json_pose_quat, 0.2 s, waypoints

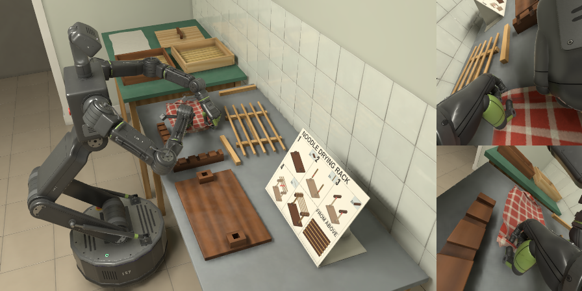R 413 -46 -6, 0 4 -100, 19 98 4, 0, tips 17 36 104, 19 58 104, 7 45 63, -10 41 57, -22 41 52. L 556 -44 -6, -1 3 -100, -42 91 3, 0, tips 18 -38 103, 19 -56 105, 7 -44 63, -10 -41 57, -22 -41 52. Base. Camera 61 -1750 1166, 24 77 -59, 95 -32 -3
{"right": {"position": [0.413, -0.046, -0.006], "rotation": [0.001, -0.094, -0.995, -0.020], "gripper": 0.000, "thumb": [0.017, 0.036, 0.104], "index": [0.019, 0.058, 0.104], "middle": [0.007, 0.045, 0.063], "ring": [-0.010, 0.041, 0.057], "little": [-0.022, 0.041, 0.052]}, "left": {"position": [0.556, -0.044, -0.006], "rotation": [0.003, 0.215, -0.977, -0.014], "gripper": 0.000, "thumb": [0.018, -0.038, 0.103], "index": [0.019, -0.056, 0.105], "middle": [0.007, -0.044, 0.063], "ring": [-0.010, -0.041, 0.057], "little": [-0.022, -0.041, 0.052]}, "base": [0.000, 0.000, 0.000]}

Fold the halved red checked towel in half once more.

{"right": {"position": [0.413, -0.044, -0.009], "rotation": [0.002, -0.094, -0.995, -0.019], "thumb": [0.018, 0.040, 0.103], "index": [0.019, 0.055, 0.105], "ring": [-0.011, 0.042, 0.056], "little": [-0.021, 0.042, 0.051]}, "left": {"position": [0.555, -0.042, -0.010], "rotation": [0.004, 0.215, -0.977, -0.016], "thumb": [0.018, -0.041, 0.103], "index": [0.019, -0.052, 0.105], "middle": [0.007, -0.045, 0.063], "ring": [-0.011, -0.042, 0.056], "little": [-0.022, -0.042, 0.051]}}
